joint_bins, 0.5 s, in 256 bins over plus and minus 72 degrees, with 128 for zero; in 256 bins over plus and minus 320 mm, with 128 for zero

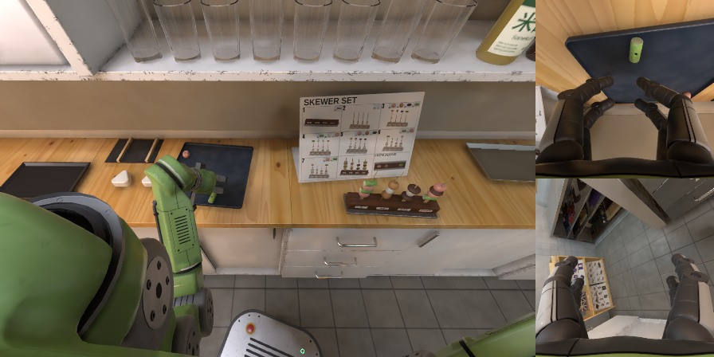R joints 47 -13 47 90 83 131 -16, 215 -615 101, -44 -61 -66, -1 74 -67, 126, tips 18 -74 147, 18 74 147, -18 74 147, -18 -74 147. L joints 29 -18 32 122 148 130 26, 450 335 84, 57 4 -82, -8 100 -1, 31, tips 18 23 147, 18 -23 146, -18 -23 146, -18 23 146. Torso joints 676. Base. Head 19 52. Camera 102 25 666, 58 20 -79, 33 -94 0

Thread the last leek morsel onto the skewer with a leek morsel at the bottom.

128 128 128 128 128 128 128 255 128 128 128 128 128 128 128 128 128 128 128 128 133 128 124 128 135 121 126 63 128 128 128 128 128 128 128 128 128 128 128 128 128 128 128 128 128 128
